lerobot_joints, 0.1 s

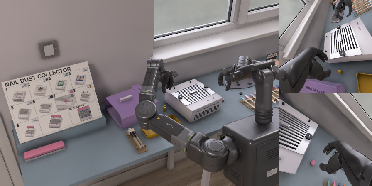R joints 107 55 -84 104 64 -75 54, 604 -256 96, 0 0 -100, 100 -5 0, 40, tips 15 20 124, 24 74 125, 6 75 126, -10 40 66, -21 39 60. L joints 107 26 -75 64 97 -70 -20, 674 87 140, 1 1 -100, -54 84 0, 35, tips 15 -22 124, 24 -71 125, 6 -72 125, -10 -41 66, -21 -39 60. Torso joints 127. Base. Camera -550 809 1099, 75 -34 -57, -43 -90 -2
{"right_j1.pos": 107.4, "right_j2.pos": 55.0, "right_j3.pos": -84.0, "right_j4.pos": 104.2, "right_j5.pos": 63.5, "right_j6.pos": -74.9, "right_j7.pos": 54.5, "right_grip.pos": 42, "right_thumb_x.pos": 14.8, "right_thumb_y.pos": 19.6, "right_thumb_z.pos": 124.3, "right_index_x.pos": 23.5, "right_index_y.pos": 74.5, "right_index_z.pos": 125.4, "right_middle_x.pos": 6.3, "right_middle_y.pos": 74.6, "right_middle_z.pos": 125.6, "right_ring_x.pos": -9.7, "right_ring_y.pos": 40.2, "right_ring_z.pos": 66.1, "right_little_x.pos": -21.4, "right_little_y.pos": 38.8, "right_little_z.pos": 59.8, "left_j1.pos": 107.2, "left_j2.pos": 25.7, "left_j3.pos": -74.9, "left_j4.pos": 64.4, "left_j5.pos": 96.6, "left_j6.pos": -70.5, "left_j7.pos": -19.9, "left_grip.pos": 36, "left_thumb_x.pos": 15.0, "left_thumb_y.pos": -21.7, "left_thumb_z.pos": 124.1, "left_index_x.pos": 23.8, "left_index_y.pos": -71.3, "left_index_z.pos": 125.3, "left_middle_x.pos": 6.3, "left_middle_y.pos": -71.9, "left_middle_z.pos": 125.4, "left_ring_x.pos": -10.1, "left_ring_y.pos": -40.6, "left_ring_z.pos": 66.2, "left_little_x.pos": -20.9, "left_little_y.pos": -39.3, "left_little_z.pos": 59.6, "t1.pos": 127.4, "forward.pos": 0.0, "left.pos": 0.0, "turn_left.pos": 0.0}

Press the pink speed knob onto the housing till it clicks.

{"right_j1.pos": 104.4, "right_j2.pos": 56.5, "right_j3.pos": -85.1, "right_j4.pos": 107.3, "right_j5.pos": 61.8, "right_j6.pos": -71.4, "right_j7.pos": 54.6, "right_grip.pos": 42, "right_thumb_x.pos": 14.5, "right_thumb_y.pos": 20.3, "right_thumb_z.pos": 124.5, "right_index_x.pos": 23.6, "right_index_y.pos": 74.0, "right_index_z.pos": 125.3, "right_middle_x.pos": 6.1, "right_middle_y.pos": 74.0, "right_middle_z.pos": 125.6, "right_ring_x.pos": -9.7, "right_ring_y.pos": 40.0, "right_ring_z.pos": 66.0, "right_little_x.pos": -21.3, "right_little_y.pos": 38.7, "right_little_z.pos": 59.9, "left_j1.pos": 104.8, "left_j2.pos": 31.3, "left_j3.pos": -78.0, "left_j4.pos": 75.2, "left_j5.pos": 90.3, "left_j6.pos": -64.7, "left_j7.pos": -5.8, "left_grip.pos": 36, "left_thumb_x.pos": 15.2, "left_thumb_y.pos": -21.6, "left_thumb_z.pos": 124.0, "left_index_x.pos": 23.9, "left_index_y.pos": -71.2, "left_index_z.pos": 125.3, "left_middle_x.pos": 6.3, "left_middle_y.pos": -71.7, "left_middle_z.pos": 125.9, "left_ring_x.pos": -10.1, "left_ring_y.pos": -40.8, "left_ring_z.pos": 66.2, "left_little_x.pos": -21.1, "left_little_y.pos": -39.7, "left_little_z.pos": 58.9, "t1.pos": 127.1, "forward.pos": 0.0, "left.pos": 0.0, "turn_left.pos": 0.0}
